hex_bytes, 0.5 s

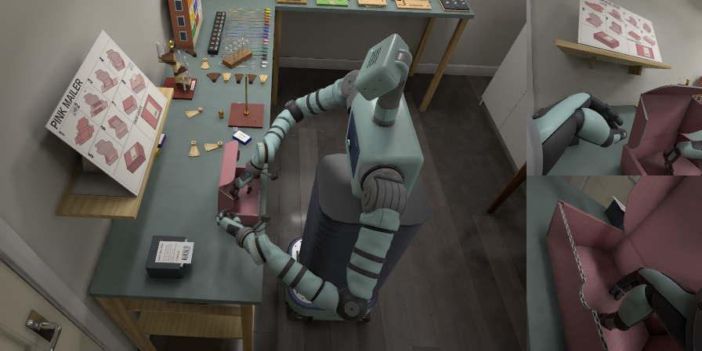R -50 1177 858, 0 100 0, -88 0 -47, 34, tips 12 16 104, 17 63 105, 3 63 105. L -88 1033 674, -9 51 85, 97 23 -4, 6, tips 13 -30 104, 17 -49 105, 3 -49 105. Base. Camera 2042, 2 78 63, 100 -2 0

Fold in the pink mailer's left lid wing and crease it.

7F780780380080080093D80D7FD8038008008008048017F489468E9F073E85E6816257FF8D580180072F8007FF72F800800800800
